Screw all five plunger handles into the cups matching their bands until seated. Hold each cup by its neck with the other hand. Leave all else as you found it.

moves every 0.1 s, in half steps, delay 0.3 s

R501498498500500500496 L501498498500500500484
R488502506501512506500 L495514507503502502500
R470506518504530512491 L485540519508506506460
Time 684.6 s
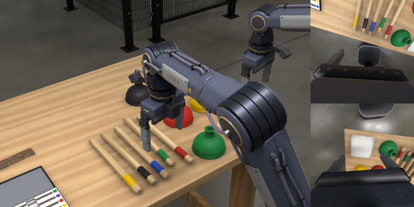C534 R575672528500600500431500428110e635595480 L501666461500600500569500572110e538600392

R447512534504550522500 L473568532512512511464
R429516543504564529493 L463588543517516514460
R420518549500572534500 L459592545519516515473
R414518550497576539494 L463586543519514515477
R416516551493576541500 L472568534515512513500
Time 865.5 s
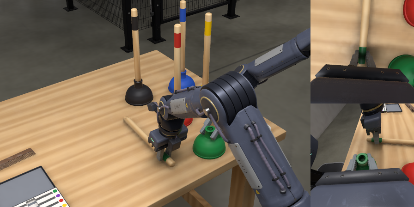C534 R535700505441554440428500570030e621616512 L501715498486597521584501554021e534613426

L499438502514500508500
L494420508519500511500
L492412514520500514500
L486406520521500515500
L486410524521500515500
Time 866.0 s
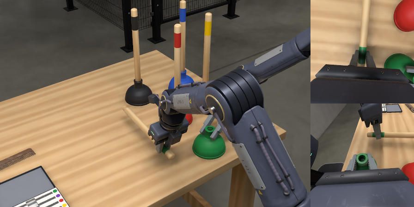C534 R535700505441554439428500570031e621616512 L500703499481593531585500553021e537608419

L481412531522500513500
L478416536521500512500
L475426536519500511500
L478436536516500511500
L483454527513500509500
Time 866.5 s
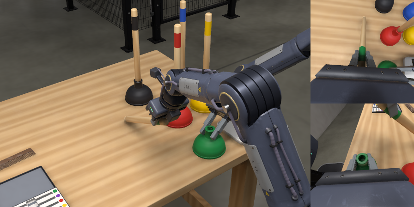C534 R535700505441554440428500570031e621616512 L496680506470583547584500554021e542602411

L490470518510500507500
L495486507
L499492502
hold
hold
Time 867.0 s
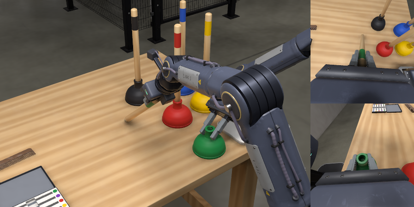C534 R535700505441554439428500570031e621616512 L492670513465576555585500553021e542602411

R501502498501500498505 L501498498502500501490
hold
hold
R501498498 L501496496
R500476497502500501500 L506474487
R492454497503500502500 L514446476
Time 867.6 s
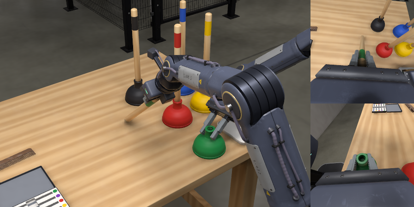C534 R535700505441554440428500570031e621616512 L492669513464575555584500554021e542602411

R464442499514500512500 L524416466501500498500
R436450504523500519500 L531402456501498496500
R417464508530498523500 L534400451502494494500
R411478509532498525500 L539404447502490490500
R408484509534498524500 L546406442503484485500
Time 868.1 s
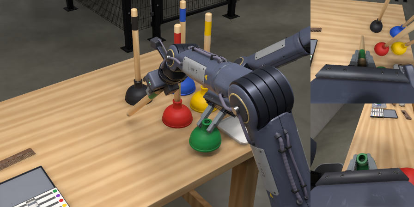C534 R530692505439555443429492569028e622613509 L495657507465576555584500554021e545599405

R411486509536500522500 L551414438504480481500
R418486509532500520500 L559416434504474476500
R433486509527500517500 L560424432504470473500
R447490507521500512500 L564422430505468472500
R465492505516500509500 L562428429505468472500
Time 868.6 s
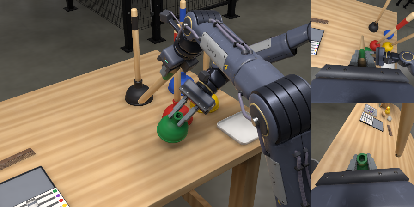C534 R507687508428556458432459561028e614615507 L506634493468578553576488564021e550595389

R483496500 L561436433503464471500
L557452440502464470500
L528498478500474478500
L497542515
L483558532
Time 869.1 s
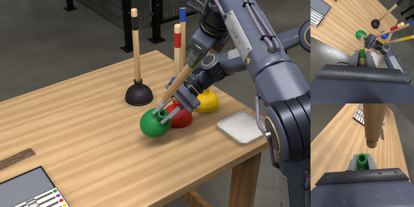C534 R497685509424555466436445554027e608617506 L521616475474584547548470582021e554594377

R502498501 L486546524
L495524511
L498510503
L500500500
hold
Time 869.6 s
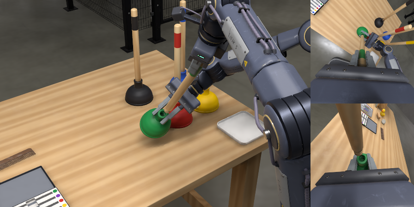C534 R497685509424555466436445554027e608617506 L521625478476586545540467586021e554594378

hold
hold
L495502504
L489506509
L489508509
L495506507
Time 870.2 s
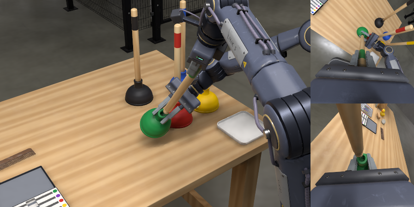C534 R497685509424555466436445554027e608617506 L520625479476586545540467586021e553594379

L499506502
L499506502
L499506502
L500506503
L500504503
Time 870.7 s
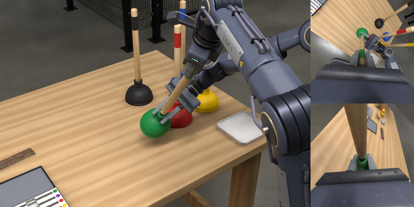C534 R497685509424555466436445554027e608617506 L518627481476586545540467586021e553594381

L500502503499502502500
L502500501495518511500
L502500501488536521500
L503498502483546527500
L502500504482550529500
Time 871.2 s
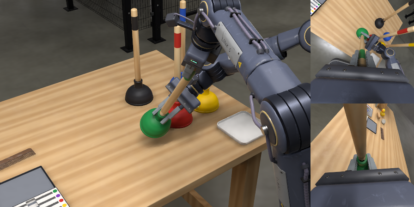C534 R497686509424555466436445554027e608617506 L517629482476586544544469584021e553594382

L503500502482550529500
L503500502482550529500
L506500502481554531500
L506500502480556532500
L506502502479560534500
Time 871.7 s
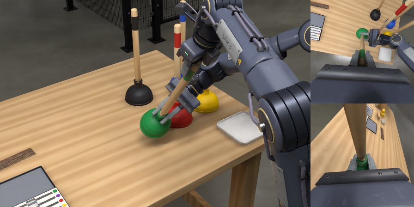C534 R497686509424555466436445554027e608617506 L518629483473587542581496559021e552594384

L506502502478562536500
L506504502477568540500
L506502499475574543500
L507502497471584548500
L507504497469590552500
